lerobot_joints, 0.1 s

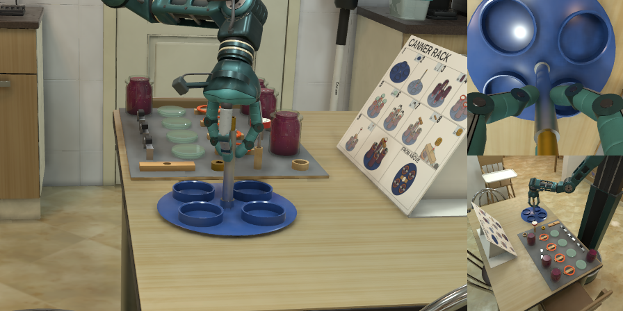R joints 53 24 69 -35 -80 -108, 306 -396 112, 3 4 -100, 55 83 5, 14, tips 0 -16 152, 13 7 152, -13 7 152. Torso joints 783. Base. Camera -175 -1592 509, 36 88 -30, 93 -36 5
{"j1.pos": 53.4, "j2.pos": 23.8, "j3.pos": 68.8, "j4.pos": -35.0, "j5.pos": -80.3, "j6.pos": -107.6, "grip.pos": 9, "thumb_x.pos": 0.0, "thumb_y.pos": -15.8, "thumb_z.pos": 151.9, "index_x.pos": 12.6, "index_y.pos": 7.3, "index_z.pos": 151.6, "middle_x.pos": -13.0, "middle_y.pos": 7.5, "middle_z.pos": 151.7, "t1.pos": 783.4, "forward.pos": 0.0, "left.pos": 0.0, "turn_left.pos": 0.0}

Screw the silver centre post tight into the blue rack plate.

{"j1.pos": 52.9, "j2.pos": 28.2, "j3.pos": 61.6, "j4.pos": -36.9, "j5.pos": -90.9, "j6.pos": -88.4, "grip.pos": 0, "thumb_x.pos": 0.0, "thumb_y.pos": -6.0, "thumb_z.pos": 147.1, "index_x.pos": 0.1, "index_y.pos": 0.4, "index_z.pos": 144.4, "middle_x.pos": -0.4, "middle_y.pos": 0.1, "middle_z.pos": 144.4, "t1.pos": 783.4, "forward.pos": 0.0, "left.pos": 0.0, "turn_left.pos": 0.0}
